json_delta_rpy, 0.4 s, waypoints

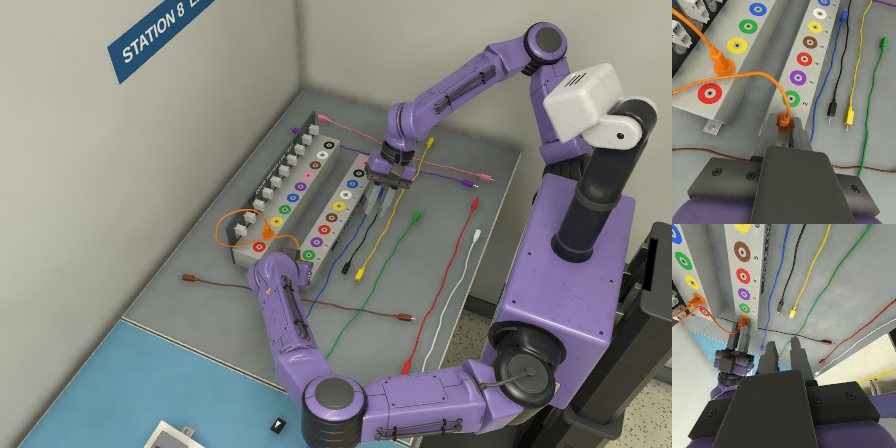R 437 -86 171, 14 43 -89, -86 -39 -32, 21. L 560 51 61, 12 -66 -74, -98 -18 0, 21. Base. Camera 149 740 1149, 27 -59 -76, -91 -42 0

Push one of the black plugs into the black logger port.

{"right": {"position": {"x": 10.5, "y": 5.2, "z": -7.6}, "rotation": {"roll": 2.6, "pitch": 3.0, "yaw": -2.0}}, "left": {"position": {"x": -1.1, "y": 7.3, "z": 26.7}, "rotation": {"roll": 1.6, "pitch": 0.2, "yaw": 0.0}}, "base": {"forward": -0.1, "left": 0.0, "turn_left": 0.0}}
